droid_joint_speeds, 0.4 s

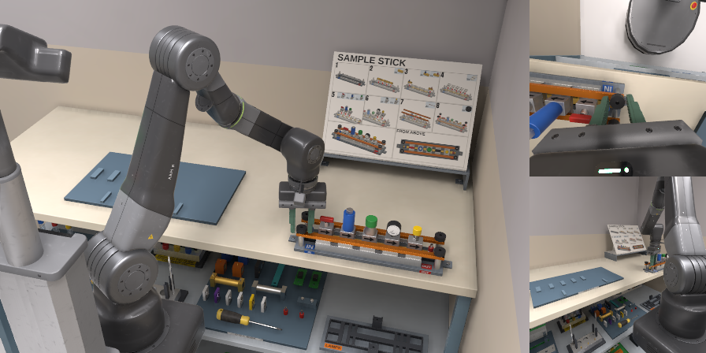R joints 33 34 94 0 52 134, 400 -303 66, 0 0 -100, -21 98 0, 31. Torso joints 466. Base. Camera -699 -518 933, 81 23 -54, 26 -96 -1

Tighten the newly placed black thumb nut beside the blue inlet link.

[0.00, 0.00, 0.00, 0.00, 0.00, -2.09, 0.72, 0.000, 0.000, 0.000, 0.000]
